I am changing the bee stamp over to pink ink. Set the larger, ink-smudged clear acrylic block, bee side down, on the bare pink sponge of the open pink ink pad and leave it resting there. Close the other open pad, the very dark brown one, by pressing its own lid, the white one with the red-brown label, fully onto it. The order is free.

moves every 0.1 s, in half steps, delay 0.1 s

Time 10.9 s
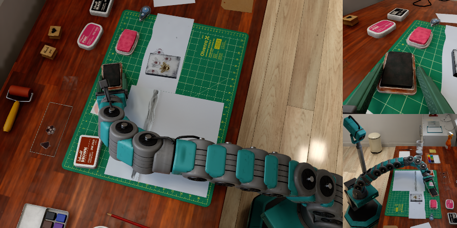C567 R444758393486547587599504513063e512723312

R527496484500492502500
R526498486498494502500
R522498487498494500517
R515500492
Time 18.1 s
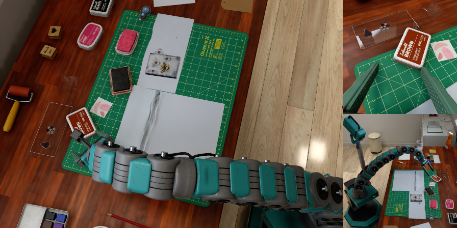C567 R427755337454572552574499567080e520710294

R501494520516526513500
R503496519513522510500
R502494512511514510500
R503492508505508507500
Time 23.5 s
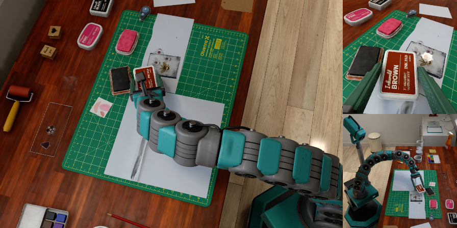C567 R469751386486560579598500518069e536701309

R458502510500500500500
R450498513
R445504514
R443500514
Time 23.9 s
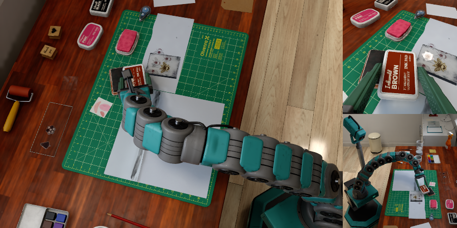C567 R460752389487561578599499517069e528706312

R448504512
R458504512
R477508507502500500500
R494510501
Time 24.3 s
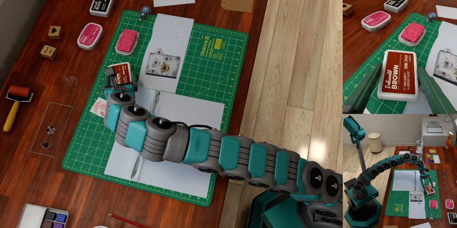C567 R449754391487561578599499517069e516717316

R502512498
R502510500
R500508500
R500508500
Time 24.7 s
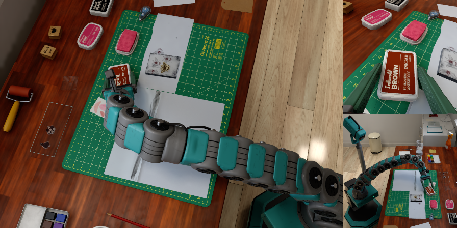C567 R449757391487560579599499517069e516717316

hold
hold
R502508498
R502514498
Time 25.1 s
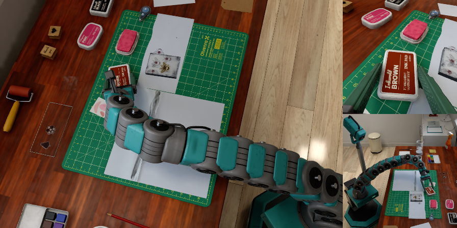C567 R449757391486560579599500517069e516717315

R502520500
R502524500
hold
hold
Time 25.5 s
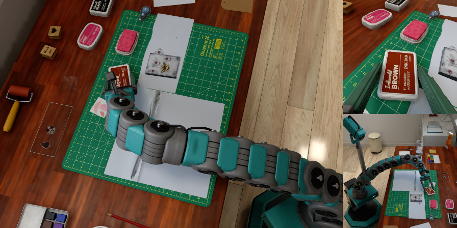C567 R449758391486559580598500517069e516718315

R502516500
R502510500
R502502500
R502494500
R504488501
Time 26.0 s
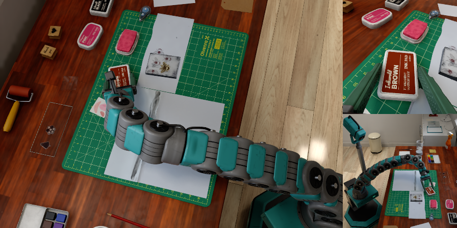C567 R448758391487560579599499517069e516718315

R504482501
hold
hold
hold
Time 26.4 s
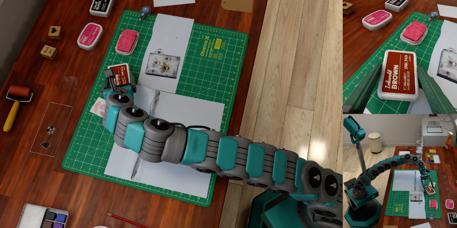C567 R449756391487560579599499517069e516717316

hold
R502500498
R502506498
R502508500
R502506500500500502511
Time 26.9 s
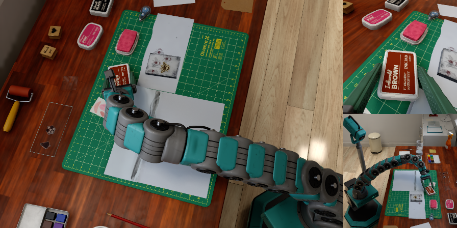C567 R449757391487560579599499517069e516717315

hold
R504498499500500500500
hold
R502498500
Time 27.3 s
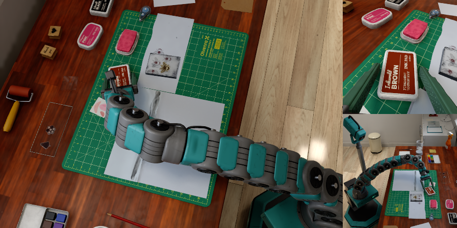C567 R449758391486560579599500517080e516717315

hold
hold
hold
R504486488
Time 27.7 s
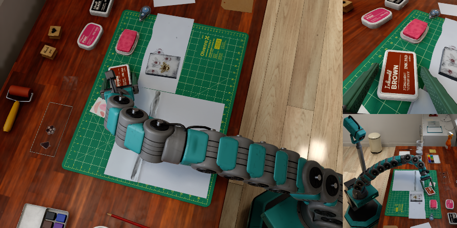C567 R449758391487560579599500517080e516717316

R507474481
R513460480508494503500
R518456487513486506500
R525462498517480509500
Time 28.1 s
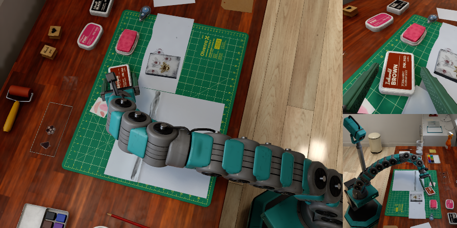C567 R451751388481556581598501522080e522711311

R525472510521476511500
R526478516521476511500
R526478516521476511500
R524476514521474511500e555490484
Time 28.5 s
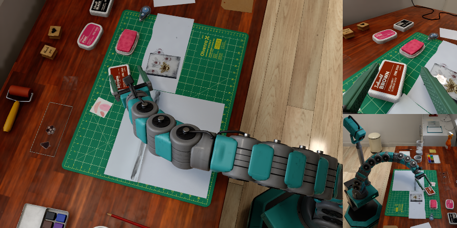C567 R455746390465541584593503537080e534705308

R526478514519474511500
R526480514517472509500
R530484517514470504500
R532488515510468499500
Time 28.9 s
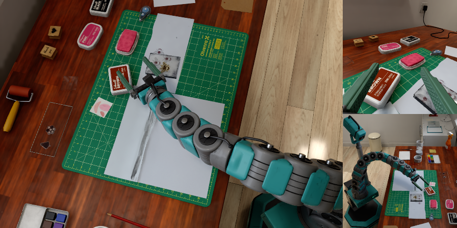C567 R462742394443525579581502558080e546707301

R532494515505466495500
R532502515499466490500
R532504513496466487500
R529508510492466485500e529478549
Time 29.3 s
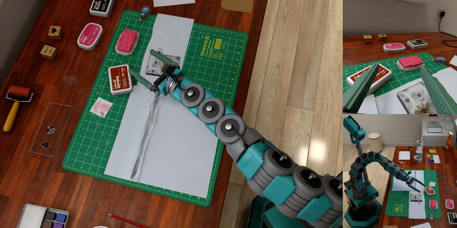C567 R469743397428528564565496576080e552711302

R525506508490468482500
R521508505489470480500
R522510503487472480500
R523510505487472480500
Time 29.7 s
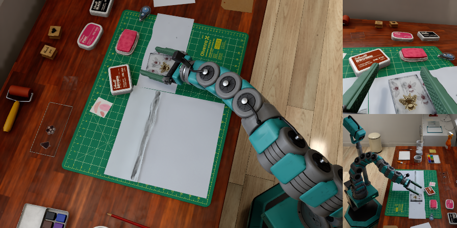C567 R474745399422542547550494587080e556706312

R525510508487474480500
R525508508489474480500
R527508506489472480500
R525510506487472480500
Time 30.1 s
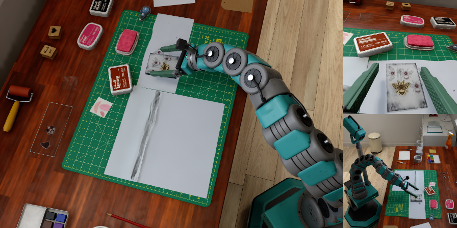C567 R480750400424560526530497595080e561701328

R525514508488476482500
R515518506494484489500
R504516501496490497500
R498508500
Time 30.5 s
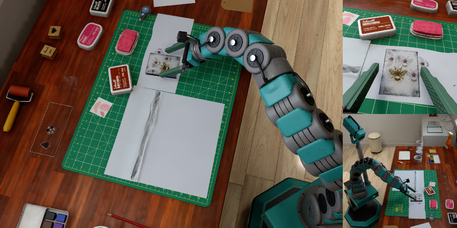C567 R484755401429569513519500598080e563702339

R500498500
hold
R500496500502500500500
hold
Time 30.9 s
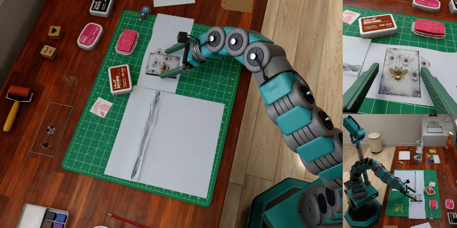C567 R484755401428568513518500598080e563702339

R502500502
R503502507502502500500
R501508506
R496512501
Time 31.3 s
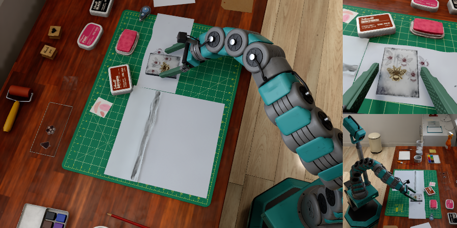C567 R484756403428568515519499598080e563702339

R496512499
R496510499
hold
hold
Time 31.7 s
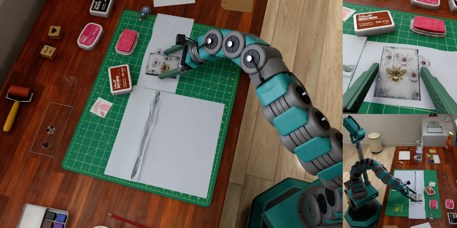C567 R482759403429568515519499598080e562704339

hold
R502498498500500502460
R502498498500500502460
R502498498500500500460
R502498500500500500460
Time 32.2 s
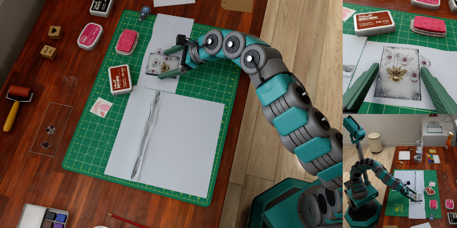C567 R482759403428568514519499598077e562704339

R502498500500500500490
R502498498500500500490
R502490498500500500490
R500474500
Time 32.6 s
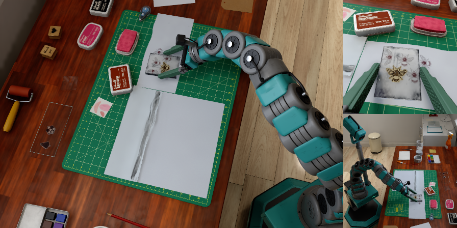C567 R482758403428568514519499598076e562703339

R488466512500506500500
R469470532500518500500
R449478545502526502500
R440484552502530502500
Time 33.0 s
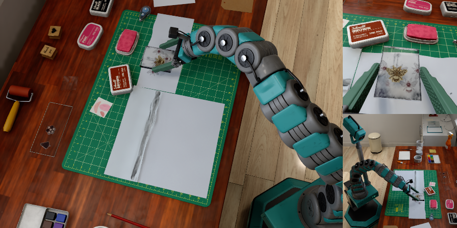C567 R476753408432570522530499595076e560705343

R440486552501532504500e475524545
R444488548501528506500e473518549
R449490541501524504500e471524546
R462486535501520504500e474524541
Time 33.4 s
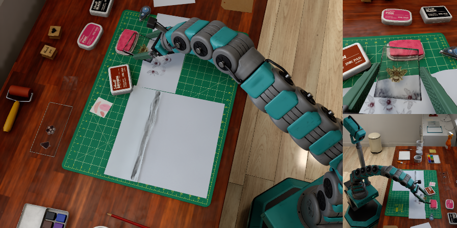C567 R463751419438569537550499587076e554710355

R472490524501514504500
R488494514502508502500
hold
hold
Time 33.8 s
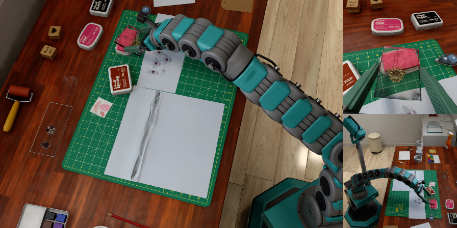C567 R459750422440568541556499583076e551713359

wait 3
R502498498
hold
R502498498
hold
hold
R493500505
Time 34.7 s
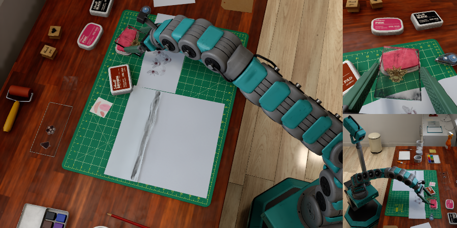C567 R459750422440568541556499583076e551713358

R486502514
R476506523
R472500528
R474510528
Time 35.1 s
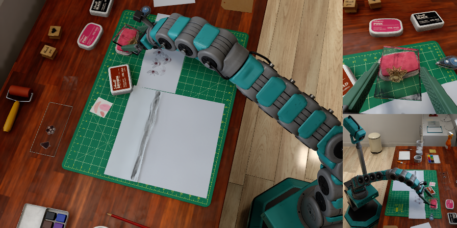C567 R456751425440569541556499583076e549717364

R478508523
R490508513502502502500
R499508504502502502510e495496493
Re497492492
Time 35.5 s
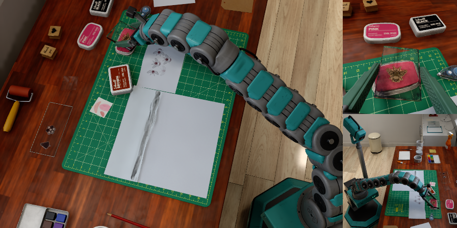C567 R451754430440569541556499583076e544724370

hold
hold
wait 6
R504496501
hold
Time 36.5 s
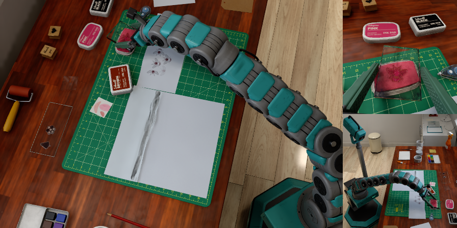C567 R451755430440568542556499583080e544722369

hold
hold
R507488495
R513476492
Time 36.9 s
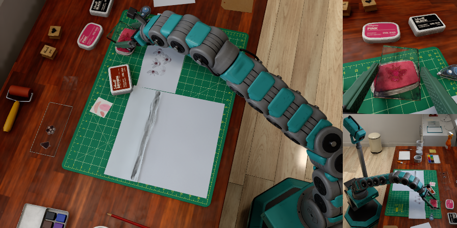C567 R452754430440568542556499583080e544721368

R520468487
R525466481
R537462471
R548464463e534456459
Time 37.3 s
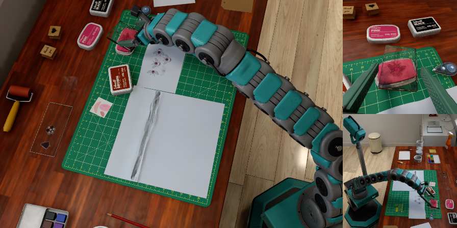C567 R457748426440568542556499583080e549713362

R553460459e538458451
R553462459e536464451
R553464457e534470448
R549468459e521468442
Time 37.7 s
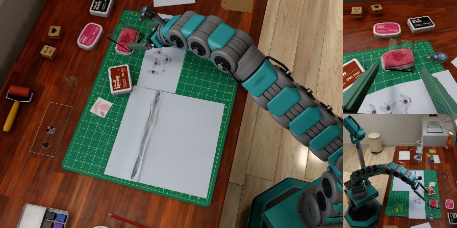C567 R468739417439567543557499582080e557704349

R544472464
R533478470
R521486481498500498500
hold
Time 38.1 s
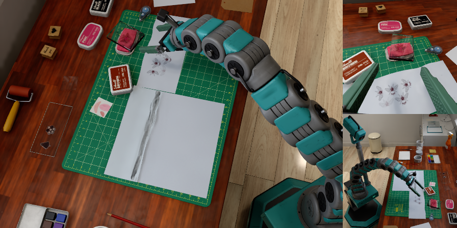C567 R475735411439568542556499583080e560698339

R502498498
hold
hold
hold
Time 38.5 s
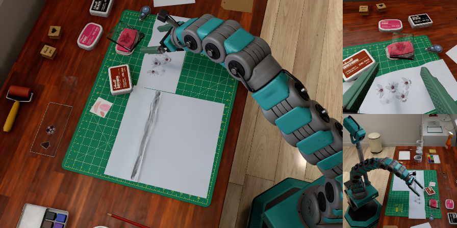C567 R475735411440568542556499583080e560698339

hold
hold
hold
hold
